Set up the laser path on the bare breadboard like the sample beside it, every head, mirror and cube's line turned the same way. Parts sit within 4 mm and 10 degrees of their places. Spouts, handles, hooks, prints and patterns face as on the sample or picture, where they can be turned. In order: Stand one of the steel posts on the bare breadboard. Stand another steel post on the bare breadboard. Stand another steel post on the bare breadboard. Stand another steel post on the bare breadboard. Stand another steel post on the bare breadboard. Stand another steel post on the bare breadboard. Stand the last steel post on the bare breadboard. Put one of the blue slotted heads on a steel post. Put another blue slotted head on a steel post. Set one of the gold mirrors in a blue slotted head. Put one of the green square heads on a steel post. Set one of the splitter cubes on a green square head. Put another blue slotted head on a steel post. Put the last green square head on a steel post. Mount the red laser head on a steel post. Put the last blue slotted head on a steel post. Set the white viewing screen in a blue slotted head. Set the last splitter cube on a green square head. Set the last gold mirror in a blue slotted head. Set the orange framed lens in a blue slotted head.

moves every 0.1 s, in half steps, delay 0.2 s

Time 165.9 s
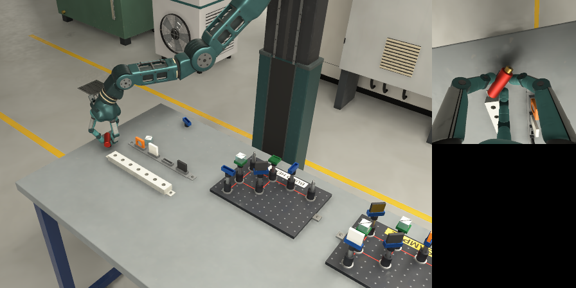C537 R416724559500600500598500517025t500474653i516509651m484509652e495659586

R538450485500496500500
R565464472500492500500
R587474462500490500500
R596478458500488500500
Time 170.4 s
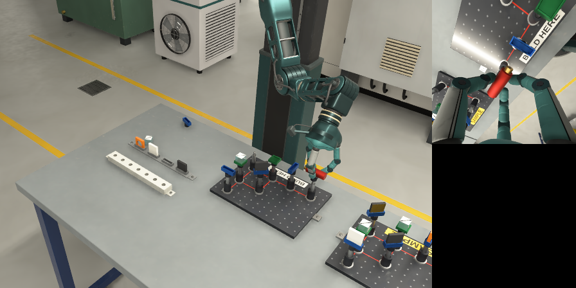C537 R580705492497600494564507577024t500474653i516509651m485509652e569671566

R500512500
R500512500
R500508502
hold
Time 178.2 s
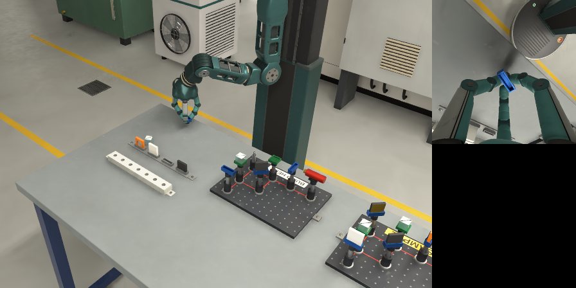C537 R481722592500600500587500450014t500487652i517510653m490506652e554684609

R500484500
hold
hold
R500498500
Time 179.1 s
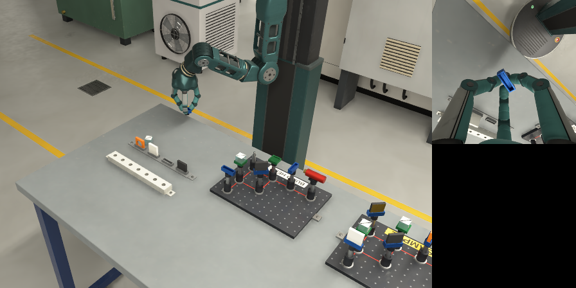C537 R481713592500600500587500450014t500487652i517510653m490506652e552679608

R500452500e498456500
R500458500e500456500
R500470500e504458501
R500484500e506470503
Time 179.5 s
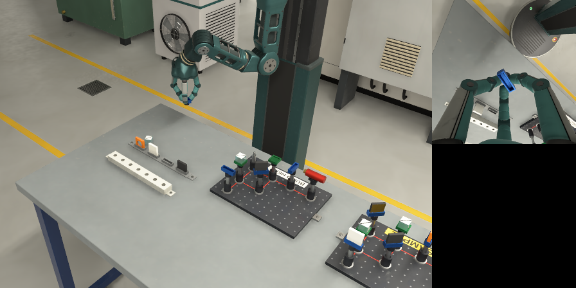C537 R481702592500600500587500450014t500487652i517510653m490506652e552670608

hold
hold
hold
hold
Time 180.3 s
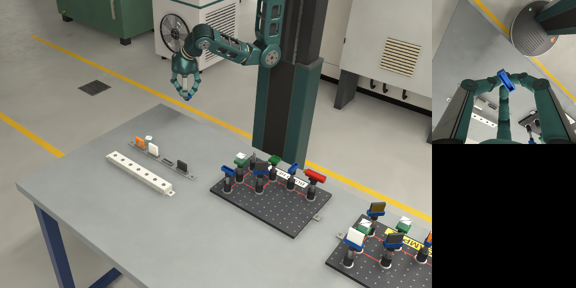C537 R482699590500600500588500453014t500487652i517510653m490506652e553666609

R548504434500468500500
R553504425500464500500
R558504422498464500500
R558504420498464498500
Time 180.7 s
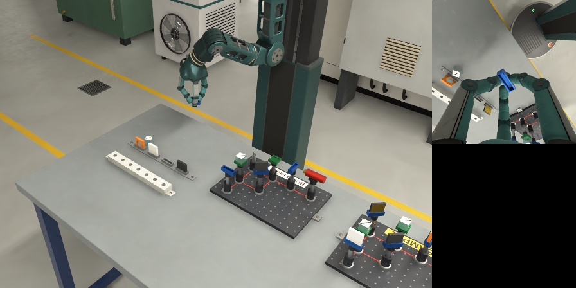C537 R492700577499600501596501473014t500487652i517510653m490506652e556666612

R560504422498464498500
R560504420498464498500
R564504421498464500500
R565504419498464500500
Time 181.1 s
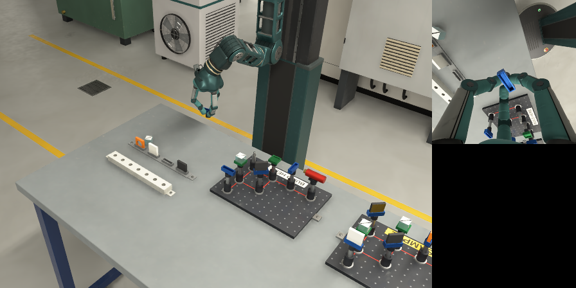C537 R505701561500600501600500499014t500487652i517510653m490506652e554666613

R567504419498464498500
R567504419500462498500
R569504420500462498500
R570504422498464498500
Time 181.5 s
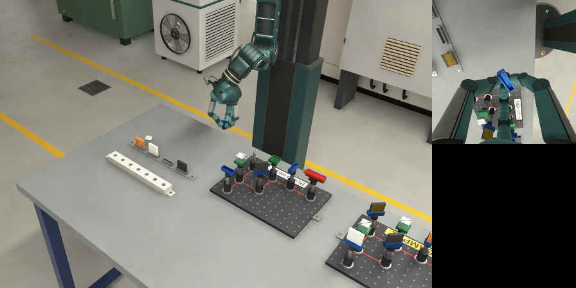C537 R519702544499600501597500526014t500487652i517510653m490506652e551666609

R567502428498468500500
R562502435498470500500
R549506448498474498500
R536512462498482498500
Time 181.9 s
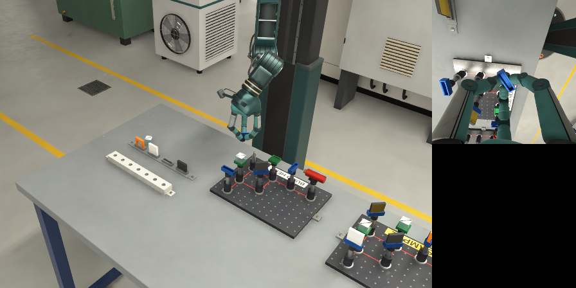C537 R533702529499600500588501548014t500487652i517510653m490506652e551666600

R523514476498490500500
R513512486500494500500
hold
hold
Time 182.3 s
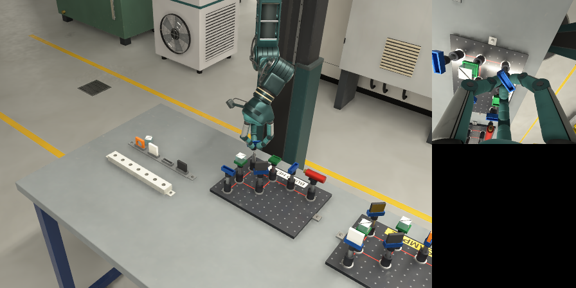C537 R539705523499600500583500556014t500487652i517510653m490506652e551665596

R500500500
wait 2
R502504498504502503500
R502508498507504505500
R502510498507504505500
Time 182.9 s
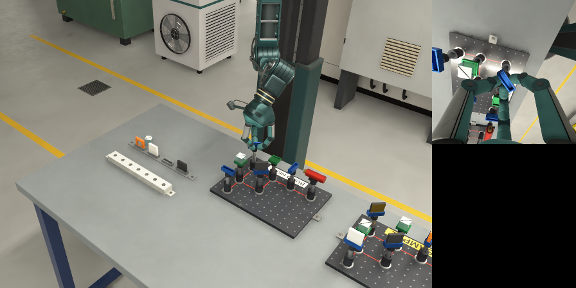C537 R539705523500600500582500557014t500487652i517510653m490506652e551665596

R502510498
R500512500
R500512500
R500512500
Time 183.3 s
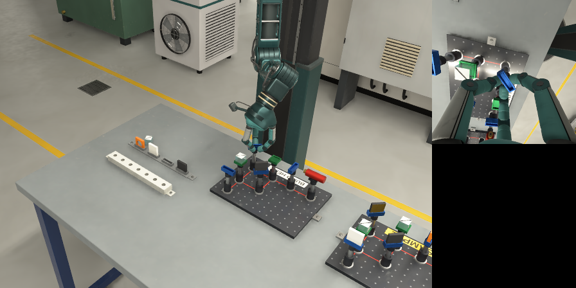C537 R539707523497600504584501555014t500487652i517510653m490506652e552665594

R500512500
R500510500
R500506500
hold
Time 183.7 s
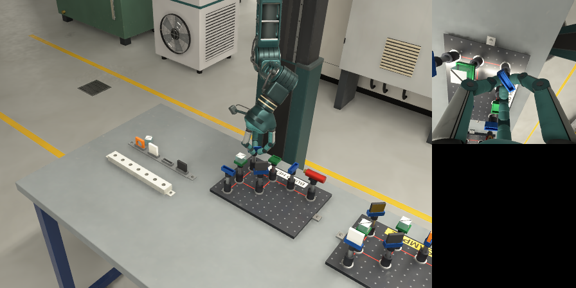C537 R539710523497600504584500555014t500487652i517510653m490506652e552665595

hold
R500500500
hold
hold
hold
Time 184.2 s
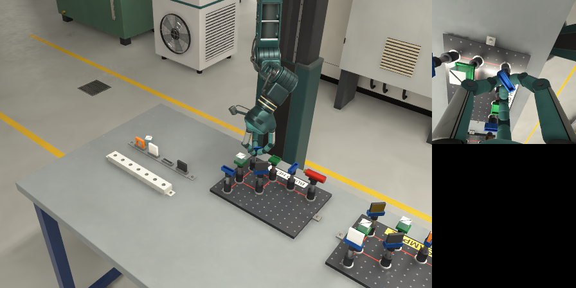C537 R539710523497600504584500555013t500487651i518510652m490506651e552665595

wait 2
Rt500501499i493496497m503498498
R498498500t500497500i496498498m499501499
Rt500492501i501501500m492505501
R500494500t500490501i503502500m490506501
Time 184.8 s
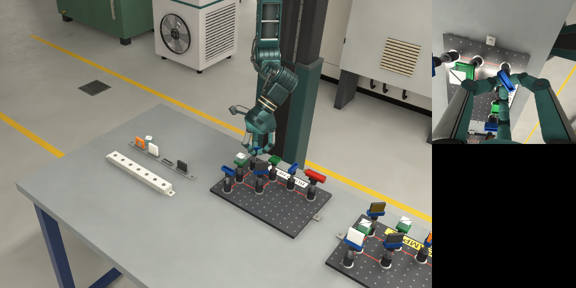C537 R539710523497600504584500555014t500487651i518510652m490506651e552665595

R500484500t500491501i504502500m490506501
R498470500m494503501
R489460502500502500500t500498500i501501500
R476456506500506500500
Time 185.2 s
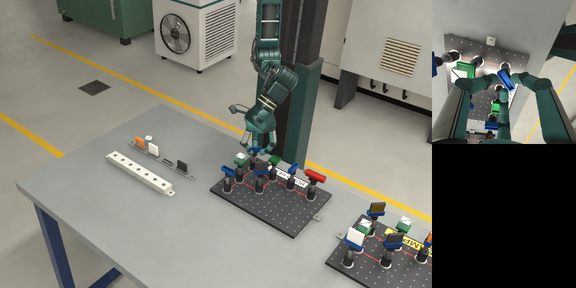C537 R539708523497600504584501555031t500476652i521512652m480512652e552665594

R449468512500512500500t500501500
R421486519498518500500
R403504526498524500500
R397514527498526500500
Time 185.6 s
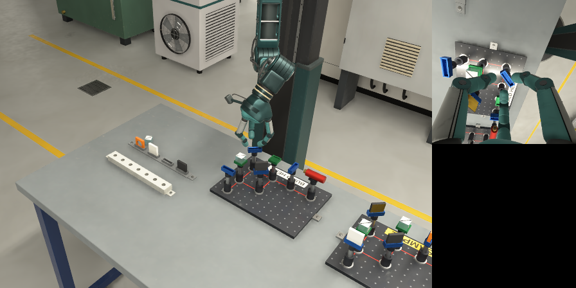C537 R532700524497600504587501550033t500476652i521512653m478512653e550665593

R395518528498526502500
R395518528498526502500
R397520529498528502500
R395520528500528502500
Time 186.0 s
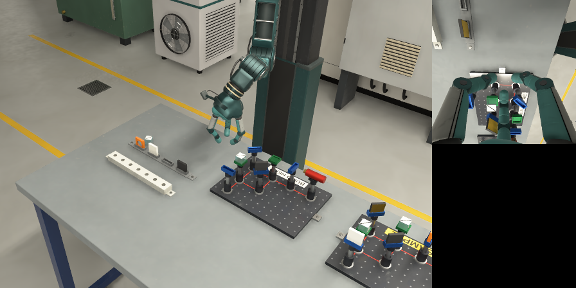C537 R510703530498600502594501533032t500476652i521512653m478512653e546665594

R395520528500528502500
R395520528498526500500
R397520529498526500500
R397518529498528502500
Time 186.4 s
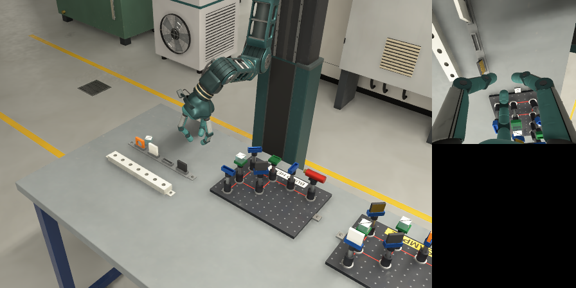C537 R488707536499600502599500513032t500476652i521512653m478512653e539664591

R401518528498528502500
R410516525500524502500
R424514522500520502500
R442512517500516500500
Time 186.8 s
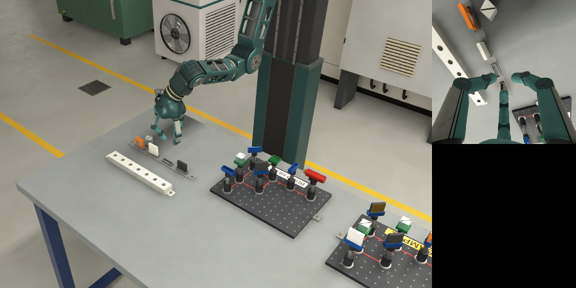C537 R467711542501600500600499493032t500476652i521512653m478512653e529660586

R461508511500512500500
R476504506500506502500
R489504504
R498506502
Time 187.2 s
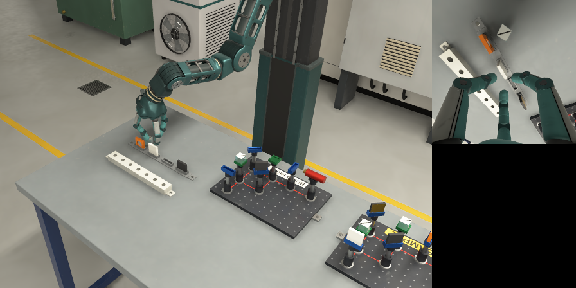C537 R455714545501600500599499483032t500476652i521512653m478512653e523658584

hold
hold
hold
R502510500t500502499i498499499m503498499
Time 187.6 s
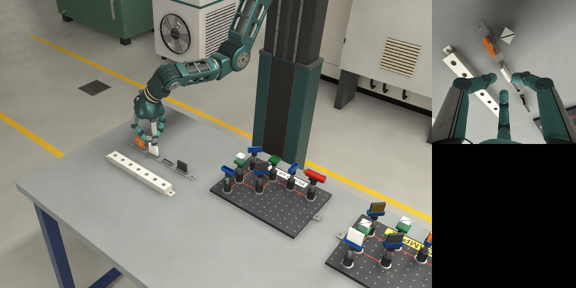C537 R454714545500600500598500483032t500476652i521512653m478512653e523658584

R502522500t500505498i493496497m507496497
R502534498t500501499i498499499m502499499
R502538498500502500500t500503499i495497498m505497498
R500534500t500506498i493496497m508496497
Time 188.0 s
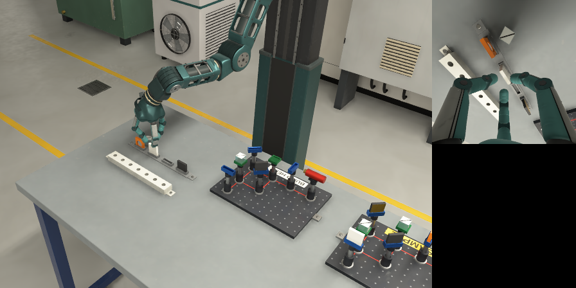C537 R455719545500600500598500483024t500479651i517510651m483510651e523658584

R500524500t500507497i492495496m509495496
R500512500t500497502i504502503m495503503
Rt500494503i508504504
Rt500493503i508505504m490506504
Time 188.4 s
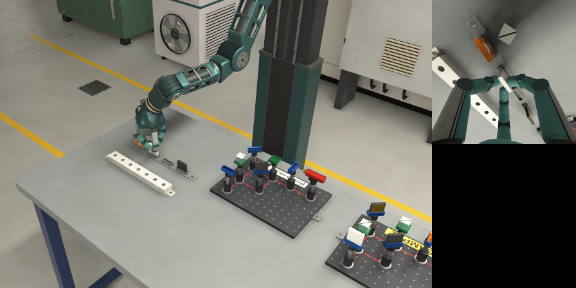C537 R455724545500600500598500482014t500484650i513508649m488507649e522658584

Rt500497501i503502501m496502501
Rt500499500m499500500
Rt500505500i495497500m505497500
hold
Rt500505500m505497500
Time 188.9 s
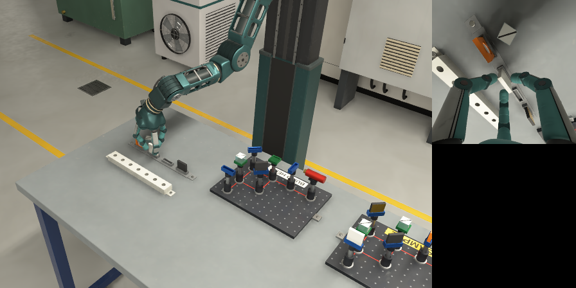C537 R455724545500600500598500482029t500477652i520511653m480512653e522658584

Rt500505500i495497500m505497500
Rt500505500i495497500m505497500
Rt500505500i495497500m505497500
Rt500505500i499499499m506497499
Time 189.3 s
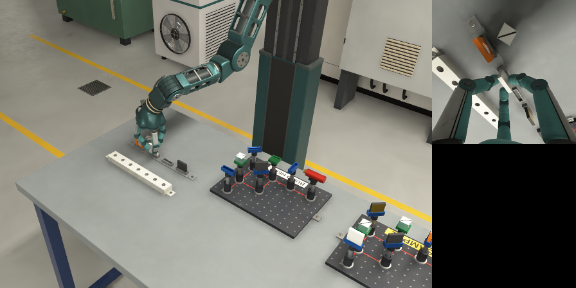C537 R455724545500600500598500482016t500484652i514508653m486508653e522658584

Rt500499500m506496499
Rm506496499
Rt500502499i496498498m503498498
Rt500507498i492495497m506496496
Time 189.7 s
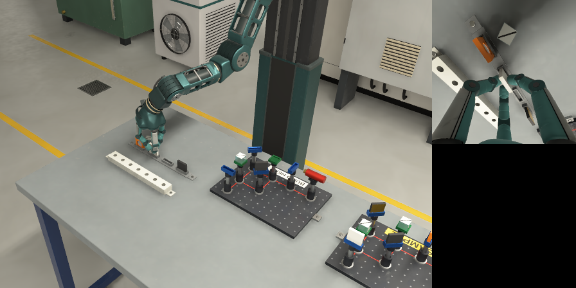C537 R455724545500600500598500482010t500487653i514508653m490506653e522658584

Rt500508497i491495496m506496495
hold
Rt500504498
R500494500m505497497
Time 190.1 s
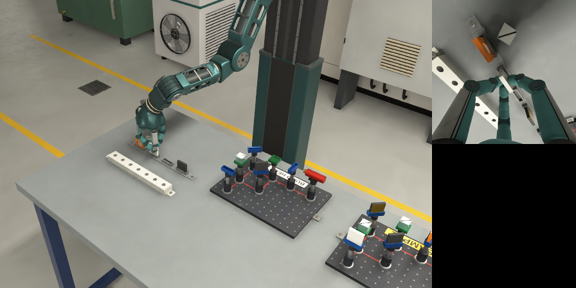C537 R455724545500600500598500482006t500490652i513508653m492504652e522658584

R500480500
R505466495
R515454487
R534452474
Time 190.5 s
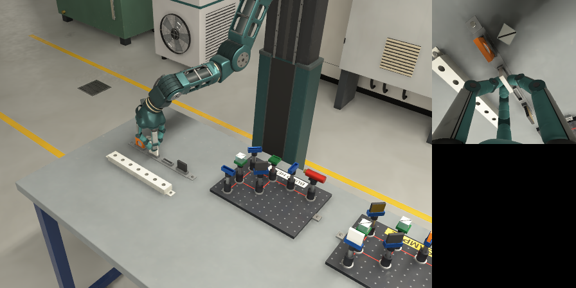C537 R455721545500600500598500482006t500491651i513508653m492504652e523658584

R556458454500500498500
R575466439502502498500
R582468435502502498500
R582468433
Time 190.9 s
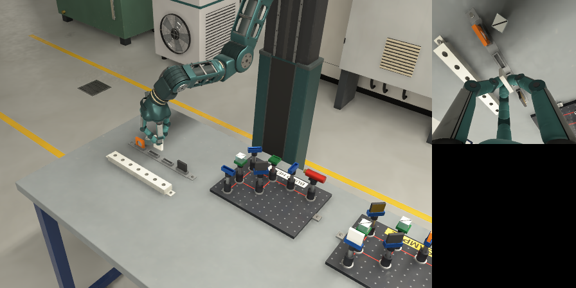C537 R464712538500600500598500482006t500491651i513508653m492504652e527658581

R582468433501502496500
R582468433503502496500
R582466433
R582468433
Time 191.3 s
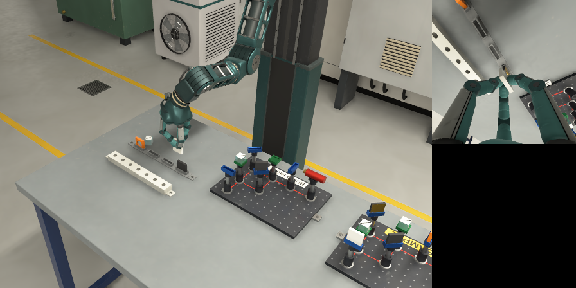C537 R482705524501600501598499480006t500491651i513508653m492504652e532657574

R584468433501502496500
R582472435
R580478436
R570488442502500498500
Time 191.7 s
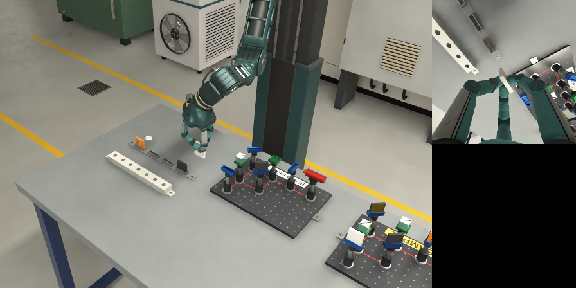C537 R499699510502600502598498479006t500491651i513508653m492504652e537653565

R558498454
R541508467500502498500
R524512480
R510510490
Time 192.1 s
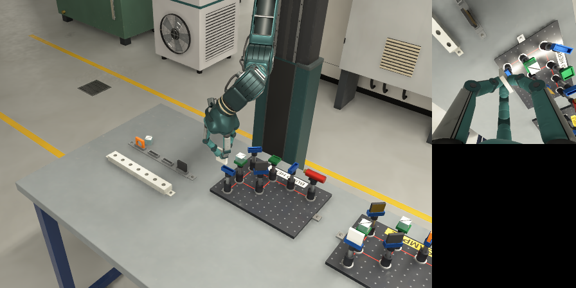C537 R513697499502600504598498479006t500491651i513508653m492504652e542649557

R503506496
R500502500
hold
hold
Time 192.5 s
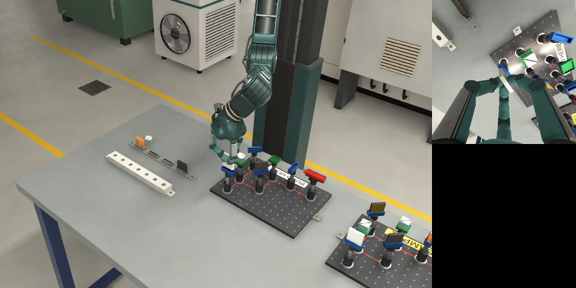C537 R516699497503600503598498478006t500491651i513508653m492504652e542648556

hold
R500500500502498498500
R498502500505498497500
R498502500507496495500
R498504500509496496500
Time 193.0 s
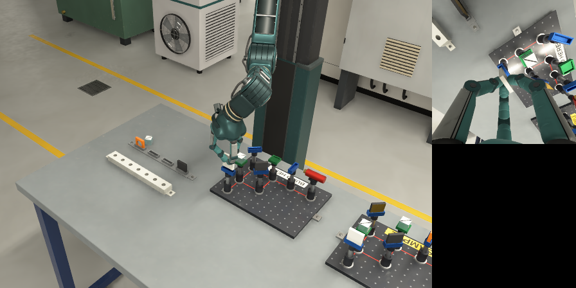C537 R516699497504600505598497479006t500491651i513508653m492504652e542647555

R498506498509498498500
R500508500504498499500
R500510500
R500512500
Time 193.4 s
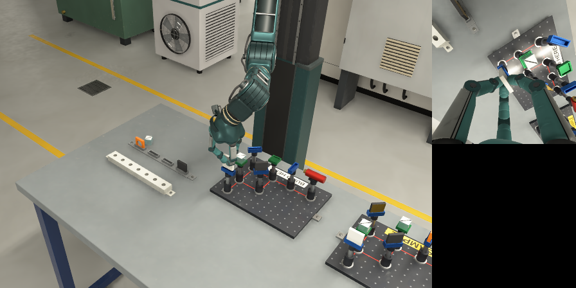C537 R515700497506599510598496481006t500491651i513508653m492504652e541645553

R500512500
R500510500
R500510500
hold
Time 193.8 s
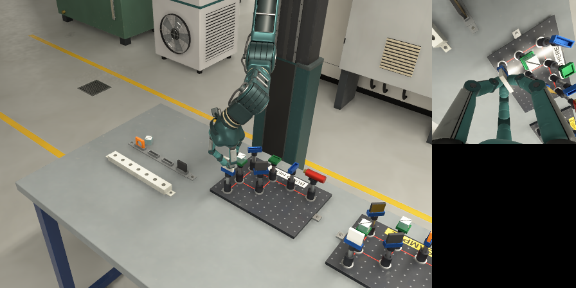C537 R515702497506599510598496481006t500491651i513508653m492504652e541645553

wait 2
Rt500502499i493496496m504498498
R500498500t500495500i499499498m497502499
Rt500485501i507504499m487507501
R500494500t500484501i511506500m483510501
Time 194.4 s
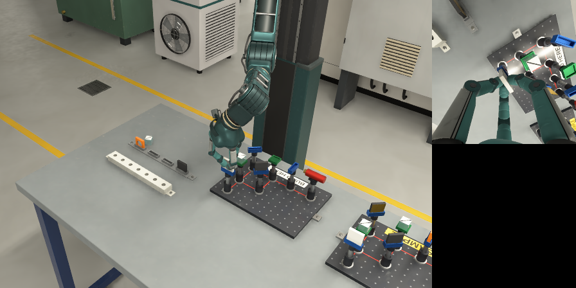C537 R515703497506599510598496481006t500490651i514508653m492504652e541645553

R500484500t500485501i511506500m485509501
R500470502
R497456506t500497500i503502500m497502500
R489452512
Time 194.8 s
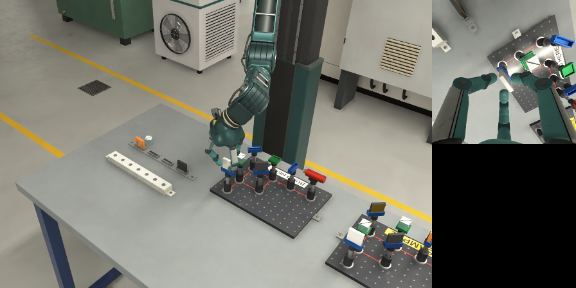C537 R515701497506599510598496481038t500473652i523514652m477513652e541645553

R472466527
R456488546498500500500
R438506565498500502500
R428516576498500502500
